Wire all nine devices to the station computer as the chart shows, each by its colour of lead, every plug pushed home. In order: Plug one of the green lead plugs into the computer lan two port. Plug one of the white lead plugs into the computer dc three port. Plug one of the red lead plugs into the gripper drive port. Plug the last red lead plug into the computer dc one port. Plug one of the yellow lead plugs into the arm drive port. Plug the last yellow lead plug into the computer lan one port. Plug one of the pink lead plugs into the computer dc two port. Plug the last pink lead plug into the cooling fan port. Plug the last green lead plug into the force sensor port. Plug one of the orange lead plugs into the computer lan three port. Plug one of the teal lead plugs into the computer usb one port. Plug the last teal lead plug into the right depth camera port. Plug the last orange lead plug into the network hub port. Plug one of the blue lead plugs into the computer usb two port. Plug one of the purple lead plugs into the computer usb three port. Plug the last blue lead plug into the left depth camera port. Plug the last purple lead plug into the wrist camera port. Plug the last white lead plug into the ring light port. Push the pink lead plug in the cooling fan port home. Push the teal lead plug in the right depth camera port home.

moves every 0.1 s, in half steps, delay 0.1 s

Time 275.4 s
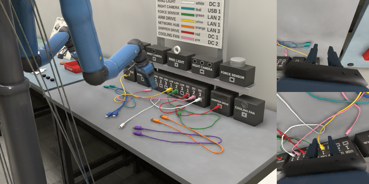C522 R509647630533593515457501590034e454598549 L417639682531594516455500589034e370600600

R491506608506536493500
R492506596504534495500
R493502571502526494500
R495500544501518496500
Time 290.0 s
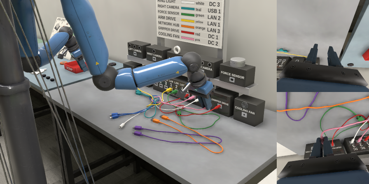C522 R563642544532591527436500577011e466598528 L417639682531594516455500589034e370600600

R571518486501500496500
R589528483
R594532484
R588532491498500499500
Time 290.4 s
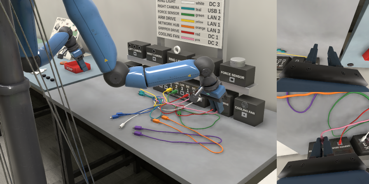C522 R579647541533590527436500577011e482592526 L417639682531594516455500589034e370600600

R572528505
R554524516498500499500
R537520522499500502500
R523514520
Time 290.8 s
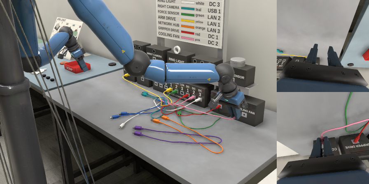C522 R594654543533591527436500577011e498583528 L417639682531594516455500589034e370600600

R512506510
hold
hold
hold
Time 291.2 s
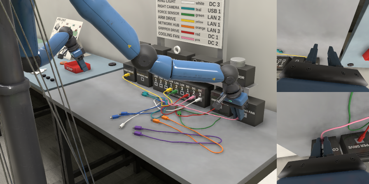C522 R596655545532591527436500577011e500581528 L417639682531594516455500589034e370600600

R507500504
R512500508
R516498511
R517500513
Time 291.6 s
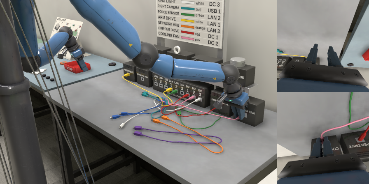C522 R598655546532591527436500577011e503579529 L417639682531594516455500589034e370600600

R520498516
R522500517
R521500515
R514500508
